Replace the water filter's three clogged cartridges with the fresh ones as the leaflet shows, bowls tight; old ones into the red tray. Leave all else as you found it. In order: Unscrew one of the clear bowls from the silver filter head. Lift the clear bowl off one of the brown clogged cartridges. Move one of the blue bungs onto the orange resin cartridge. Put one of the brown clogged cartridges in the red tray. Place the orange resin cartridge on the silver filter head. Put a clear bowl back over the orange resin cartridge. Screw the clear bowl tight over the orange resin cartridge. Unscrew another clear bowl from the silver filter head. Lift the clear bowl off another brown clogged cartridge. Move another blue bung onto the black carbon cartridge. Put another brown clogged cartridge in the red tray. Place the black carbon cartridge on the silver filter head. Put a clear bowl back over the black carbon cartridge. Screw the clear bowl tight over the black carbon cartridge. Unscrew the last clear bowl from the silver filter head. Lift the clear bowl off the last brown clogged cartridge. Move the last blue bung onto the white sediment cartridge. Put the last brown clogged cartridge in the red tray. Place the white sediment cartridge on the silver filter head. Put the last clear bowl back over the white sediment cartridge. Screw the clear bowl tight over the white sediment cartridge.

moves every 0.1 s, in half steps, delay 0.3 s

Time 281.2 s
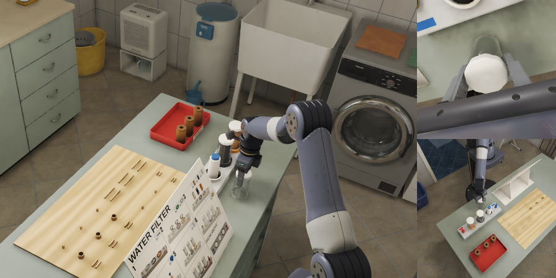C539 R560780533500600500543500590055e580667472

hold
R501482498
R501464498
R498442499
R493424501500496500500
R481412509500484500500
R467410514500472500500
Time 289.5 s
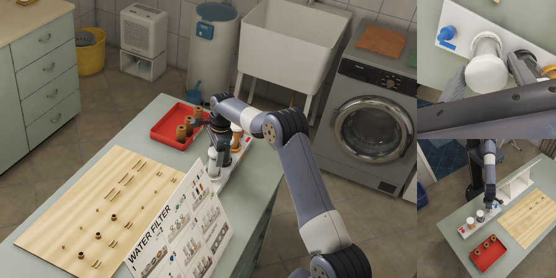C539 R535769545500600500453500588064e568677475

R503498499502450501500
R501498498500476500500
hold
hold
R501498498500500500460
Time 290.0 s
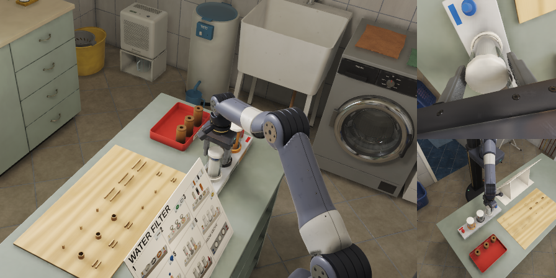C539 R535769545500600500411500546064e569677475

R501498498500500500460
R503498499500500500460
R501498498500500500460
R501498498500500500490
R501498498500500500490
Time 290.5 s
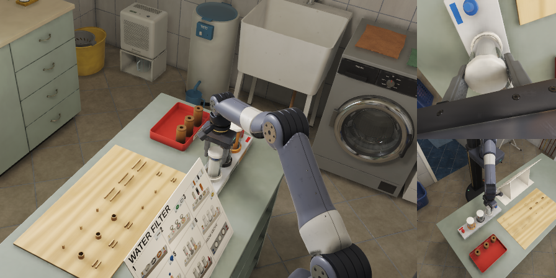C539 R535769545500600500411500546056e568677475

R501498498500500500490
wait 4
R501498498500546500500
R501500498500592500500
R501500498500610500500
R501500498502612501500
R501500498502610501500
R501500498500610500500
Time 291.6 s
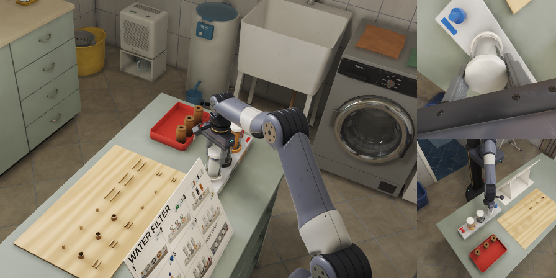C539 R535769545500600500457500590055e568677475

R501500498500612500500
R501500498500612500500
R501500498500610500500
R502500496500612500500
R502500496500610500500
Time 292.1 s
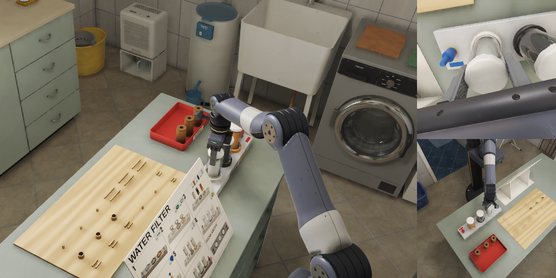C539 R535769545500600500547500588055e569677475

R502500496500610500500
R502500496500612500500
R502500496500610500500
R502500496500610500500
R502500496500610500500
